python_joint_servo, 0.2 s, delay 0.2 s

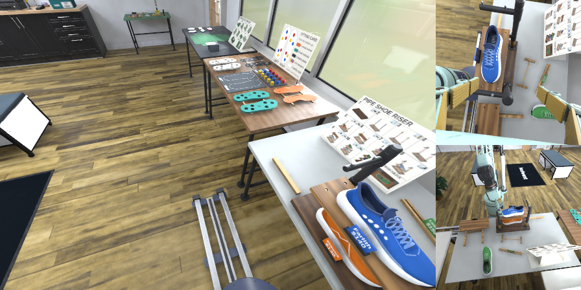R joints 35 1 128 17 52 80, 443 -200 385, 13 18 -97, 81 -59 0, 162. Torso joints 23. Base. Head 37 48. Camera 43 258 731, 53 41 -74, 61 -80 0
arm.servo_j([0.618, 0.024, 2.237, 0.291, 0.900, 1.396])
arm.gripper.move(0.162)
torso.move(0.023)
base.move(0.000, 0.000, 0.000)
head.move(0.651, 0.836)

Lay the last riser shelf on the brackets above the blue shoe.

arm.servo_j([0.828, 0.053, 2.283, 0.286, 0.882, 1.133])
arm.gripper.move(0.169)
head.move(0.649, 0.837)
